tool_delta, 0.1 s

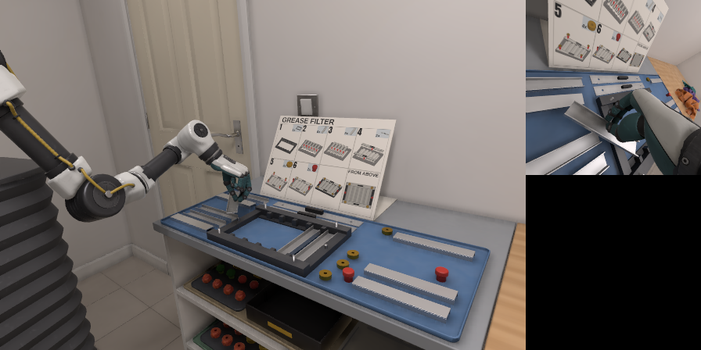R -102 360 936, -1 100 -3, 100 1 3, 0, tips 15 41 124, 24 53 125, 6 53 125, -10 42 56, -22 42 51. Base. Camera 1284, -2 30 95, 100 7 0

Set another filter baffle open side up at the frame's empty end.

R478509501501499523500t502512496i499493498m500495498r500499501l500500500 B500500500
